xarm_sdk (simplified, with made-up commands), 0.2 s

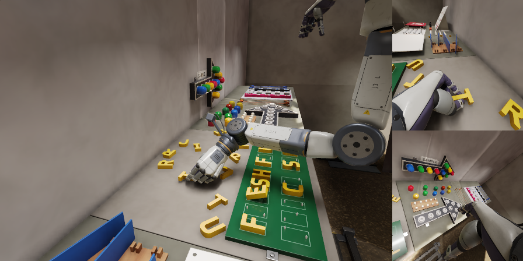R 516 59 461, 0 0 -100, 100 0 0, 96, tips 15 -12 123, 21 106 124, 4 106 125, -13 107 122, -28 104 102. L 275 658 19, 38 55 -75, 82 -57 0, 1, tips 15 -34 124, 16 -55 125, 7 -45 62, -10 -43 56, -22 -42 51. Base. Camera -345 784 413, 91 -22 -34, -25 -97 -3
right.set_servo_cartesian([516.3, 58.6, 461.0, -180.0, 0.0, 90.0])
right.set_gripper_position(850)
right.move_thumb(14.9, -12.0, 123.1)
right.move_index(21.1, 105.6, 124.2)
right.move_middle(3.9, 106.3, 125.3)
right.move_ring(-12.6, 106.7, 121.6)
right.move_little(-28.1, 104.4, 102.2)
left.set_servo_cartesian([275.2, 658.3, 18.6, 179.9, -41.7, 55.5])
left.set_gripper_position(8)
left.move_thumb(15.1, -34.2, 124.0)
left.move_index(16.1, -54.7, 125.5)
left.move_middle(6.7, -45.4, 62.4)
left.move_ring(-10.0, -43.3, 55.9)
left.move_little(-21.8, -41.8, 51.0)
base.move(0.0, 0.0, 0.0)

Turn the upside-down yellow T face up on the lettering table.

right.set_servo_cartesian([516.1, 58.5, 460.9, -180.0, 0.0, 90.0])
left.set_servo_cartesian([275.1, 658.3, 16.6, 180.0, -41.6, 55.3])
left.set_gripper_position(0)
left.move_thumb(16.1, -41.2, 122.0)
left.move_index(17.1, -47.7, 123.5)
left.move_middle(6.7, -44.5, 62.9)
left.move_ring(-10.1, -43.5, 55.6)
left.move_little(-21.4, -41.9, 51.1)
